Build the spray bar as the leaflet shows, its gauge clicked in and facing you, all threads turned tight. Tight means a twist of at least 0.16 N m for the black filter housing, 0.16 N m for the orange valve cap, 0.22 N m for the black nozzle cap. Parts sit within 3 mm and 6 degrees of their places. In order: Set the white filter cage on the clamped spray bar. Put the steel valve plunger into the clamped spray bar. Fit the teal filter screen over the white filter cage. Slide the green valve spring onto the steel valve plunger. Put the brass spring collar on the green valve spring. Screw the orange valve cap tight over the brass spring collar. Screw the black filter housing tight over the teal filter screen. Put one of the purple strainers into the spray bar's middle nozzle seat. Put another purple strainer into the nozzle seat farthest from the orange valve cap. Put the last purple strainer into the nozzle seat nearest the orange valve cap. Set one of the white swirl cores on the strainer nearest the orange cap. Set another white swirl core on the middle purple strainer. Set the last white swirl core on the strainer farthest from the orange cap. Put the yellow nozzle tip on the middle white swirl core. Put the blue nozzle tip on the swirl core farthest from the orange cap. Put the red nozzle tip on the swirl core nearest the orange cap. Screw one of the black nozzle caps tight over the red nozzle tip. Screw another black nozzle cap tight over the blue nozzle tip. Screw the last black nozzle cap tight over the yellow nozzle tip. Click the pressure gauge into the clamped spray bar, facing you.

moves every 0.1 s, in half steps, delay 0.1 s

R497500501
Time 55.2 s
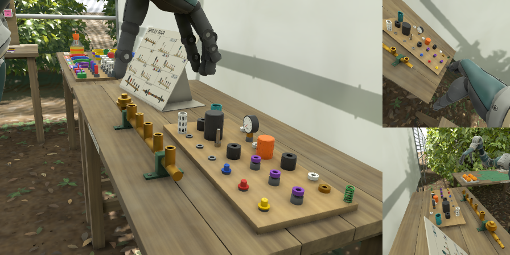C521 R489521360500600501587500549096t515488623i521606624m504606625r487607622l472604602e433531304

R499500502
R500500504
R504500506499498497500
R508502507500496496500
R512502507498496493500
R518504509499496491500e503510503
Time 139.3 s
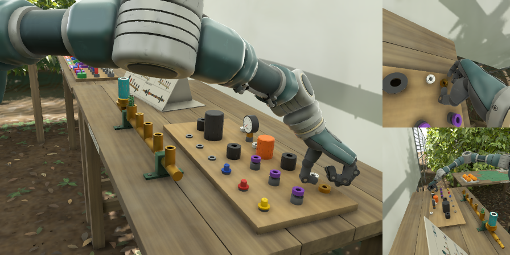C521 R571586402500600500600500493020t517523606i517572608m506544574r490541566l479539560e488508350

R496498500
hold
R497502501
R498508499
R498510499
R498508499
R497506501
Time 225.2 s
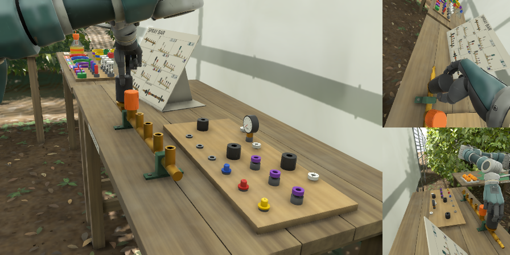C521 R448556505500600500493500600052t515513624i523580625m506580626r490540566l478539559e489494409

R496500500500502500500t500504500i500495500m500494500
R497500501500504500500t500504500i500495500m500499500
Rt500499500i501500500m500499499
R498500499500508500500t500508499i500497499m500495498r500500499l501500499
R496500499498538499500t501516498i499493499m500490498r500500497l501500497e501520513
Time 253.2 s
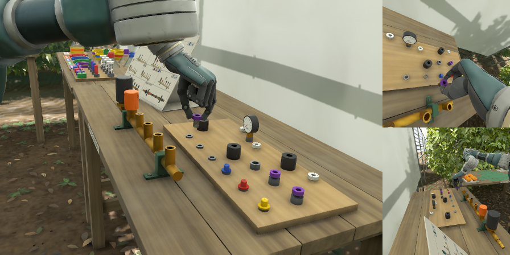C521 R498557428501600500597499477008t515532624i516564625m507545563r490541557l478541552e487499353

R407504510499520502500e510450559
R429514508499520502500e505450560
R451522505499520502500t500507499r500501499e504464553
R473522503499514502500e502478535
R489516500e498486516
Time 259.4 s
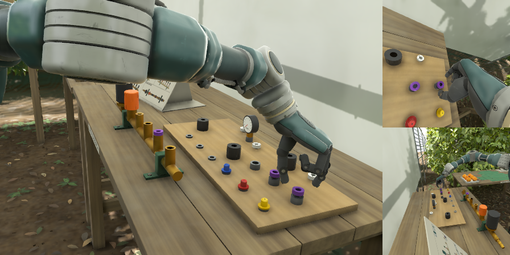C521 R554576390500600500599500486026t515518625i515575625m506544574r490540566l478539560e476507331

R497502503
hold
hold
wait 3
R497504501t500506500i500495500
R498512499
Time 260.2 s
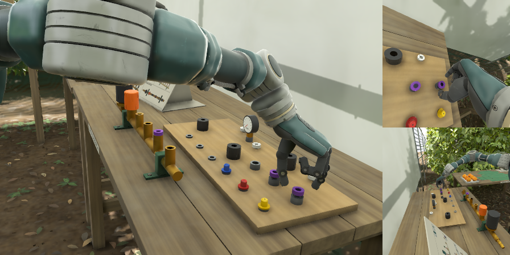C521 R554577390500600500599500486024t515520625i515575625m506544574r490540566l478539560e476508331

R498516499t500506500i500495500
R498514499t500505500i500495500
R497510501t500505500i500495500
Rt500505500i500495500
R497502501t500505500i500495500
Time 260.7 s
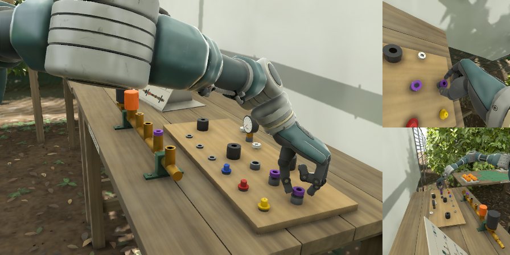C521 R554581390500600500599500486012t515529625i515567626m506544574r490540566l478539560e477508331

Rt500505500i500495500
Rt500500499i500494500
Rt500504499i500497499
Rt501509498i501493498m500500498r500500498l501501498
R496496500t501512497i501492497m500500497r500500497
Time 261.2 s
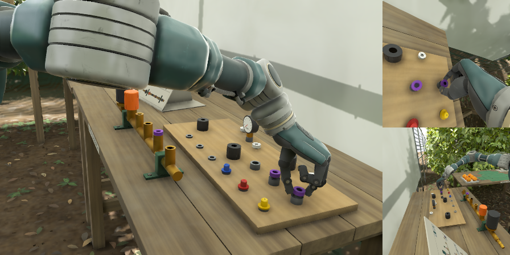C521 R554581390500600500599500486009t515530625i515563626m506544574r490540565l479539559e477508332

R496486500m500500497l501500497
R496472500m500500497r500500497l501500497
R488454504500508500500t500506498i501494498m500500497r500500497
R475438510500516500500t500504499i501496499m500500497r500500497l500500498
R450434520500520500500m500500497r500501498l500501499
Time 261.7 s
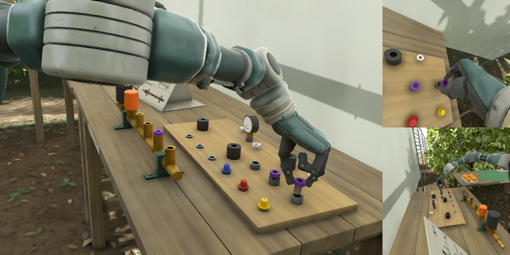C521 R551572390500600500598500481008t515531624i515564625m506544569r490540561l479540555e476507330

R428438527500520500500
R413448532500520500500t500506499i500495499
R406458533500520500500i500494498e497482501
R404468535499520502500t501507498i501493498m500500499r500501499l500500499
R402474534499520502500t501508498i501492498m500500498r500501498
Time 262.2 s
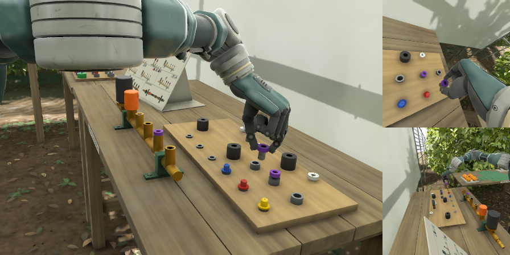C521 R528559398500600500592500462008t515531624i515563625m506544566r490541559l479541554e474503329

R399480535499520502500t501509497i501492498m500500498l500501498
R399482537499522502500m500500498r500501498
R399488537497522501500m500501498l500501498
R401494538497520501500r500501498
R404502535499520502500e527474548
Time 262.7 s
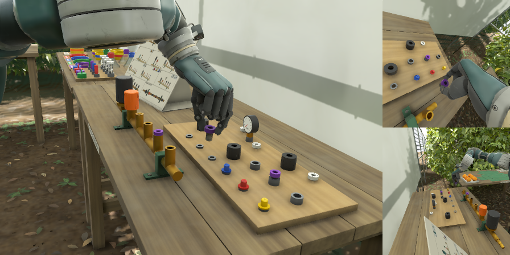C521 R503556407500600500584500446008t515531624i515564625m506545563r490543556l478542551e479498337

R412510531500520500500e527474553
R434518522500520500500e523476553
R456526516499520502500e519480541
R478524509499514502500e512488526
R490516503t501506499i501494499
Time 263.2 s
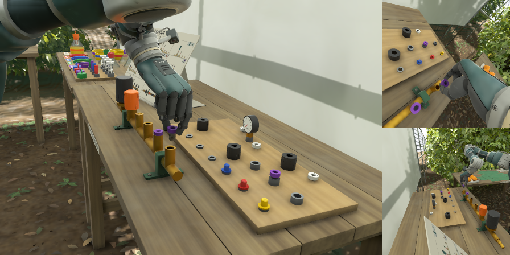C521 R491561411501600500575500434008t515531624i515564625m506545563r490543556l478542551e484492350

R496508500t501504499i501496499m500499502r500499502l501499502
Rm500499503r500499503
Rt500504499m500499503l501499503
Rm500500503r500500502
hold
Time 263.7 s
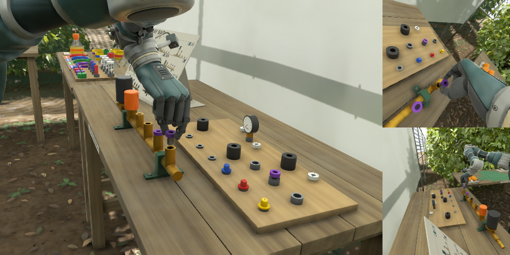C521 R490562411500600500575500434008t515531624i516564625m506544567r490542559l479541554e485493350

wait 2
R497500501
R497502503498500499500
R498504506
R498506506496500499500
R498506506
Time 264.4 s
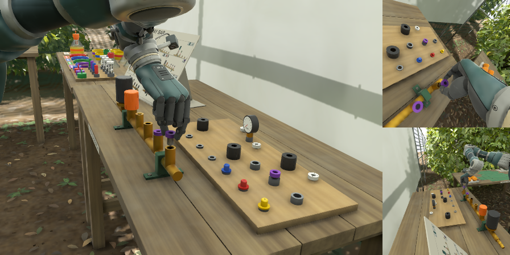C521 R491563411500600498575499434008t515531624i516564625m506544568r490542560l479540554e486493352

R497508503
R496510500
R496510500
R497510501
R497510501
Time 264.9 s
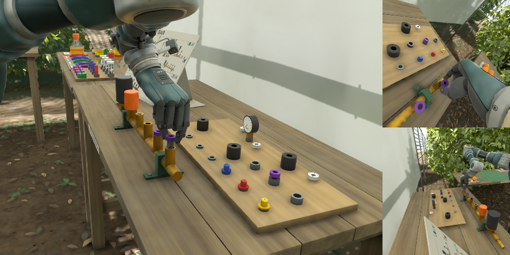C521 R490565412501600498575498434008t515531624i516564625m506544568r490542560l479540554e486494353

R497510501
R497510501
R497510501
R497508501
R497508501
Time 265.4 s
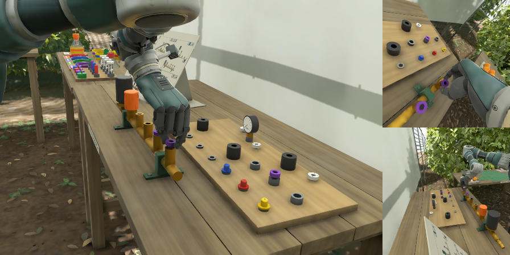C521 R490568412501600498575498434008t515531624i516564625m506544568r490542560l479540554e487495354

R497510501
R497508501
hold
hold
Rt502505499i500494499
Rt502506499i500493499m500500499l500500499
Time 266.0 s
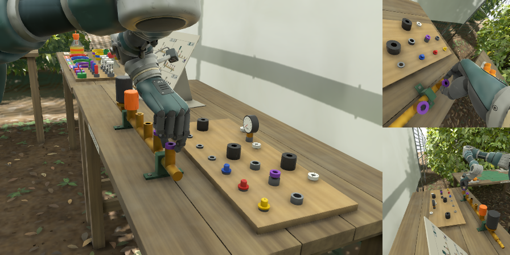C521 R491570412501600498575498434008t515531624i516564625m506544568r490542560l479540554e487496354

R496500500t501503499i500497499
Rt499500500i501500500m500500501l500500501
R496498500t500499500i501501500m500500501l500500501
Rt499498500i500502500
Rt500497500i500502500
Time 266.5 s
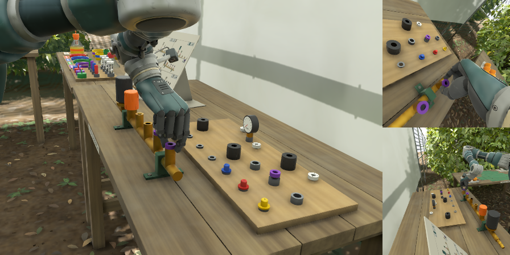C521 R490570412501600498575498434010t515530624i516565626m506544568r490542560l478540555e487496354

R497498501t500497500i500503500
R497486501501498498500t500491500i499508500m500500502r500500502l500500501
R500468500501492498500t500491500i499508500l501499503
R520460499500484500500m500500502l501498503
R551464495500478500500m500499504r500500502l501499503
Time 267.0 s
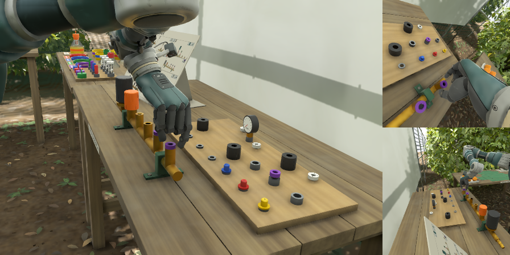C521 R492565412501600498579498438024t515520624i515574626m506544570r490542562l479539557e485494351

R581474494500472500500m500499504l500500502e473500447
R597488491502470501500m500500503r499500502
R603498492502468501500l500500501
R604508490502468501500r500499501
R603514492500470500500r500499501
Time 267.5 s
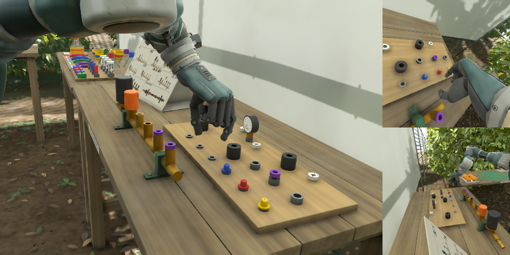C521 R517562410500600499592500461025t515519624i515575626m506544574r490541564l479539559e480497339

R603518492501470498500
R601526493503468499500r500499501e498528489
R598538490503468499500e502530494
R580544491503470499500e504526500
R555546497501470498500
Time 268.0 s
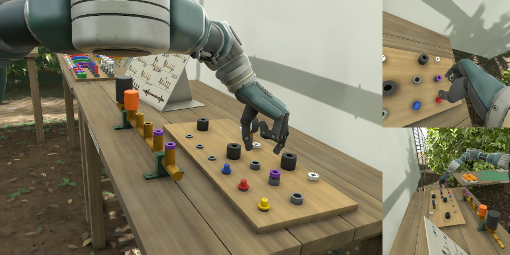C521 R542570408500600500599500487025t515519624i515575626m506544574r490540566l479539559e480503338

R528540500501474498500
R508528501
R497516501502494501500
hold
R497502501500500500500
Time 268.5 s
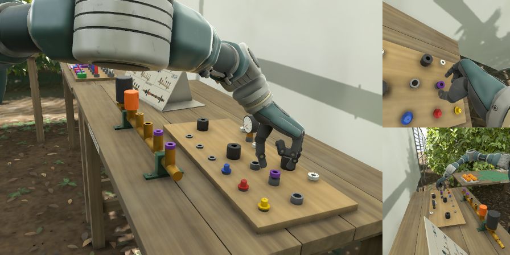C521 R546576407499600500600501500025t515519624i515575626m506544574r490540566l479539559e480505337

hold
hold
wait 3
R497504501t500505500i500494500
R498512499
R498518499i500494500
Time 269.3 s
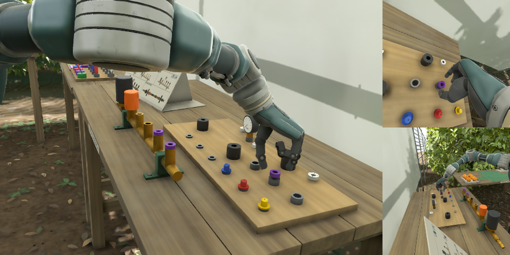C521 R546578407499600500600501499020t515522624i515571626m506544574r490540566l479539559e481506338

R498516499t500504500i500494500
R497510501i500494500
R496506500t500504500i500494500
Rt500504500i500494500
Rt500504500i500494500
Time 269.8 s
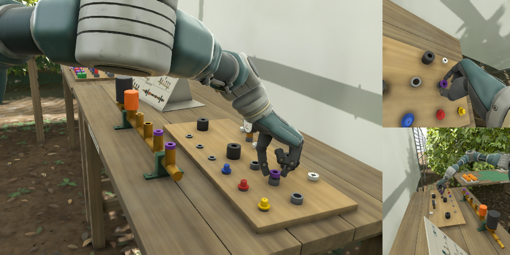C521 R546581407500600500600500499010t515528624i515562626m506544574r490540566l479539559e481506338

R497500501t500501500i500497499
Rt501505499i501494498m500500499r500500499l500500499
Rt501509498i502491497m500500497r500500497l501500497
R497496501
R497486501t501510497i501491497m500500497r500500497l501501497
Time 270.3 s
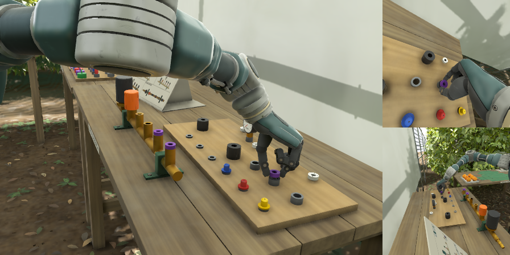C521 R546581407499600500600501499009t515528624i516560626m506544571r490540563l479539557e481506338

R495472502m500500497r500500497l501500497
R486452508t501509498m500500497l500500498
R473438515m500500497r500500497l500500498
R448436530
R424444542m500500497r500501497l500501498
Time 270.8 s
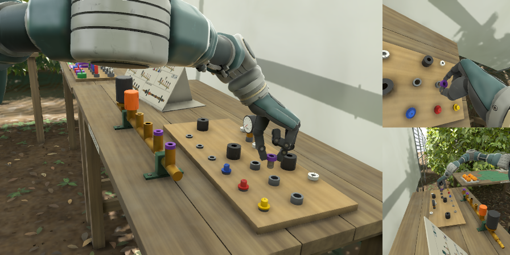C521 R541569410500600500600500499009t515528624i515560625m507544567r490540559l479539554e480504336

R413452551e502478507
R408462553m500500497l500501498e506472517
R407468555
R405476554m500501498r500501499l500501499
R405478554
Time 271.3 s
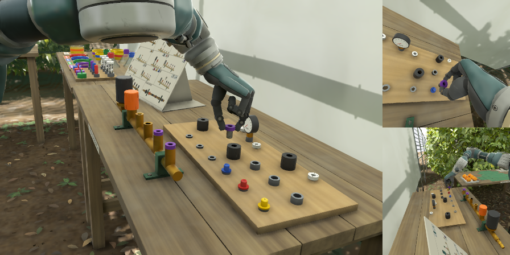C521 R518560423500600500600500499009t515528624i515560625m507544564r490541557l478541551e481497341

R405482554500500500500
R404484556r499502499
R402488555e522468566
R402492555e521466580
R404496556e520468589
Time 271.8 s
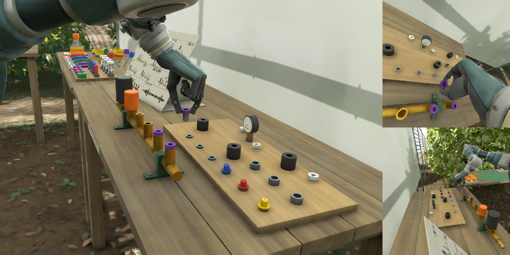C521 R493556437500600500600500499009t515528624i515560625m507545563r490543556l478541551e487490358

R409504554
R419510546
R436518534
R457524524
R479522511
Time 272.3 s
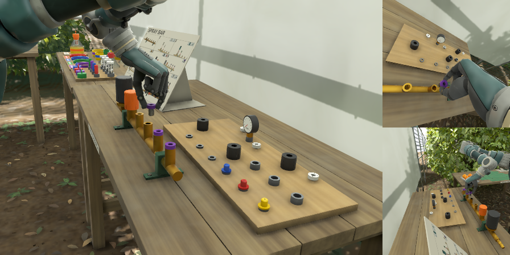C521 R475560447500600500600500499009t515528624i515560625m507545563r490543556l478541551e490487380

R492516504
R497508501
hold
hold
hold
hold
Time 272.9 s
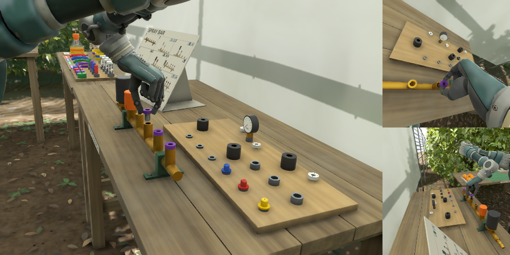C521 R474562448499600500600501499009t515528624i515560625m507545563r490543556l478541551e491488381

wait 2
R497500501499500497500
R498506499501500496500
R497510501501500496500
R497510501
R497510501
R497510501
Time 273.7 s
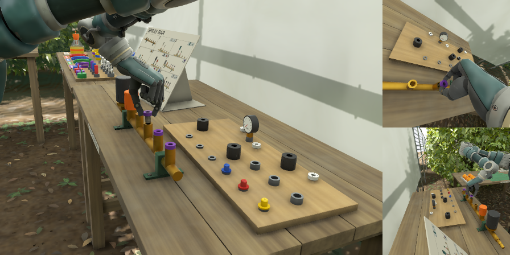C521 R474564448501600501600499499009t515528624i515560625m507545563r490543556l478541551e491489383

R497510501
R497510501
R497510501
R496510500
R497510501
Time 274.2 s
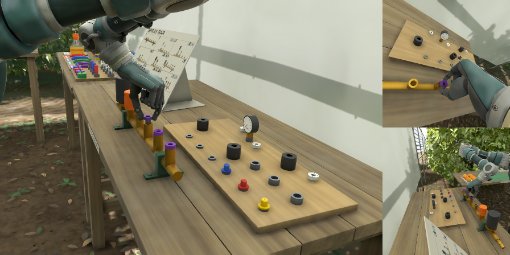C521 R474567448501600501600499499009t515528624i515560625m507545563r490543556l478541551e492491384

R498510499
R498510499
R496510500
hold
R497504501
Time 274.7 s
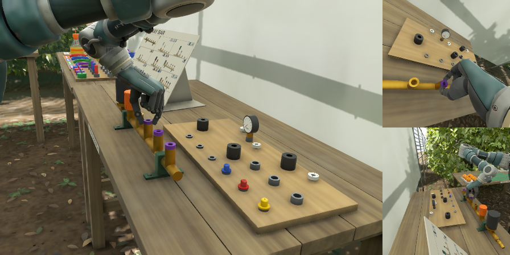C521 R474569448502600501600498499009t515529624i515561625m507545563r490543556l478541551e492492384

R497500501
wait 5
R497498501t500505499i501495499
Rt500501500i500499500
Rt500499500i500501500
R498498499t500498500i500501500
R498496499t500498500i500502500
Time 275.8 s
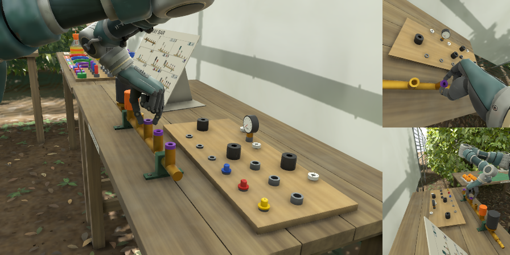C521 R474569448501600501600499499012t515527624i515562626m507545563r490543556l478541551e492492384

R497492501t500497500i499502500
R497480501t500495500i499507500m500500502r500499502l500499502
R502466505t500497500m500498506r500498506l501498505
R526464516t500499500m500499504r500499504l500499504
R548472526499500502500t500501500m500499506r501497504
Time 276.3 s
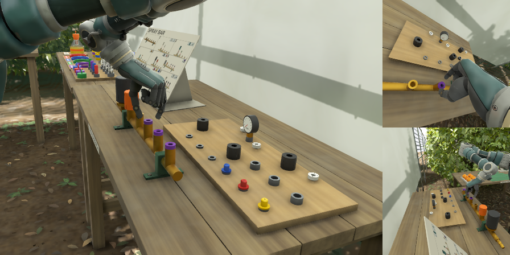C521 R476563449501600501600499499019t515523624i515569626m507544568r490541560l478540555e491489382

R548492526m499500505r500498504l500500502
R534506519499500502500m499500505
R514508509r500500502
Rm500500502r500501502l501500502
hold
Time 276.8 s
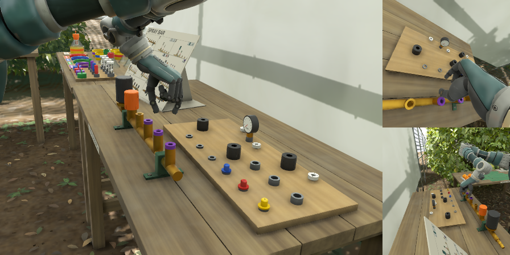C521 R484563453500600500600500499018t515523624i515570626m506543573r490539565l478540557e491490381

hold
Rl500500501
Rt500496501i501505501m500500505
R497500501t500486502i502516502m499503521
Rt500474500i504527500m498524542
Rt500471497i508527497m498556543
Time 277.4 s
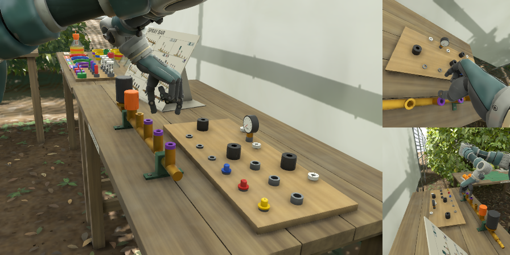C521 R484563453500600500600500499043t515509626i517588628m505548599r490540566l478540559e491490381

Rt500478497i507518497m501555527
Rm502537507l501499501
Rm502515499
Rm501506499
hold
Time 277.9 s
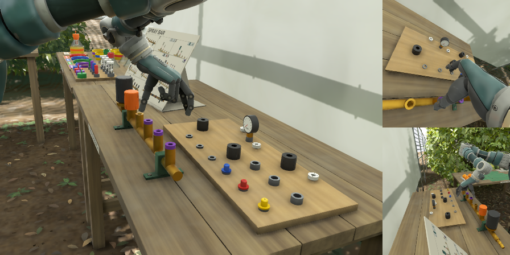C521 R484563453500600500600500499096t515487623i524604625m506606625r490540566l479539560e491490381

hold
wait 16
R515498510500490500500t500510501i500496500m500495500
R537500522500482500500t500515501i500490500m500490500
R562500534500478500500t500515501i500490500m500488500
R579500545500478500500t500513500m500488500
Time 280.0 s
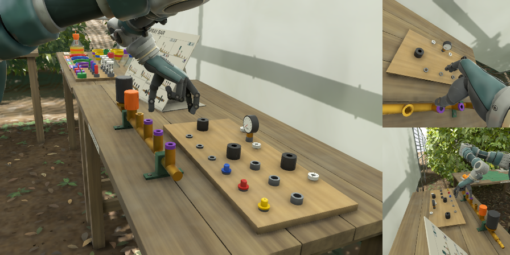C521 R491563457500600500600500510079t515501624i523593626m506597625r490540566l479539560e492491379

R592500551500478500500t500513500i500493499m500488500e503510503
R597502555501478498500t500513500i500490500m500488500e504510512
R599504556501478498500t500511500i500489500m500488500e506516519
R599510556503478499500t500503500i500488500m500489500e507524526
R599514556503478499500t500502500i500495500m500495500e507526533
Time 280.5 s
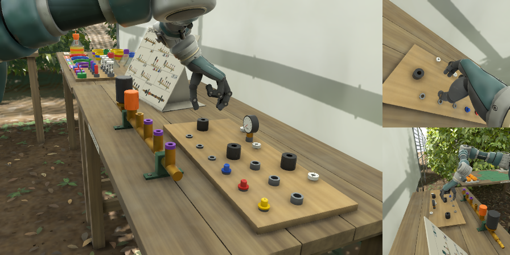C521 R519565473499600500595501531044t515518624i523577626m506576625r490540566l479539560e493495382

R599522554501478498500t500502500i500495500m500496500
R594534552501476498500i500499500m500499500l500500499
R584548549503476499500t501500500i500498500m500498500
R558554534503478499500t500501500i500498500
R531552520501480498500t500506499i500496499m500497499r500500498l500501499
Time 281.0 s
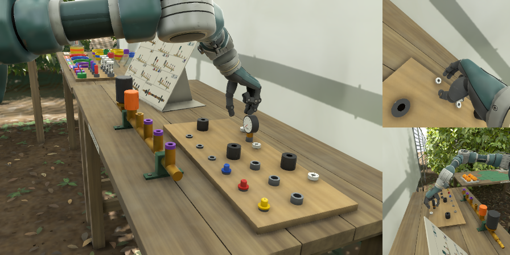C521 R539574483499600500588501547040t515519624i523574626m506574625r490540566l479539559e494505393

R509538510501486498500t500501500i500499500m500500501r500500501l500500501
R500524504i500501500m500501500r500500501l500500501
R497512501
hold
R496498500500498500500t500499500
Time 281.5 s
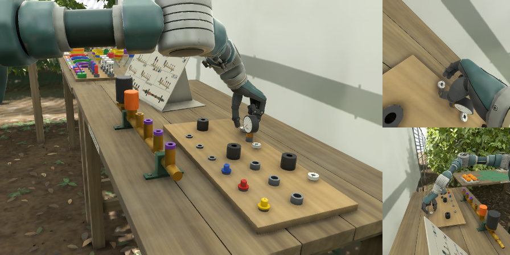C521 R541581485500600500585500553038t515521624i523574625m506574625r490540566l479539560e495509394

R496498500
hold
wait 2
R497504501t500505500i500495500m500496500
R496510500
R496516499i500495500m500496500
